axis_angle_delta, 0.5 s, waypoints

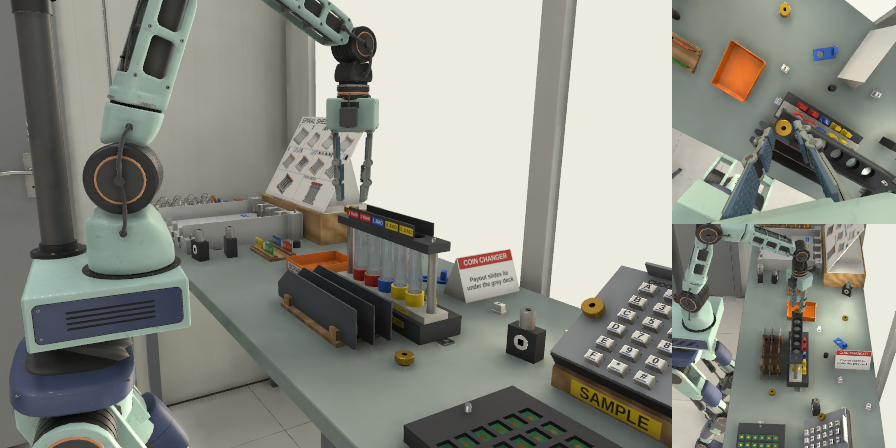R 460 64 221, 0 0 -100, 78 -63 0, 35. Base. Camera -27 -887 383, 42 88 -21, 90 -43 0

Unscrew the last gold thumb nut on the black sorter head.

position: 0.0 0.0 -1.8; rotation: 0.00 0.00 -1.00 16.9
base: 0.0 0.0 0.0
